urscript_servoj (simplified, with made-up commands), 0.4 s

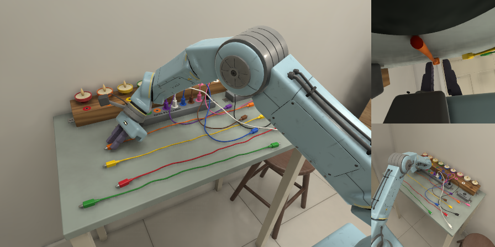R joints -25 54 -7 74 46 74 43, 626 370 809, -12 75 -64, -99 -16 0, 18. Torso joints 374. Base. Camera 91 419 1244, 71 -38 -60, -45 -89 2
servoj([-0.4337, 0.9354, -0.1298, 1.2854, 0.7943, 1.2907, 0.7452])
rq_move(192)
set_torso([0.374])
set_base([0.000, 0.000, 0.0000])

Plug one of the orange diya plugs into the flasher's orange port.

servoj([-0.4342, 0.9379, -0.1289, 1.2859, 0.7967, 1.2876, 0.7437])
rq_move(255)
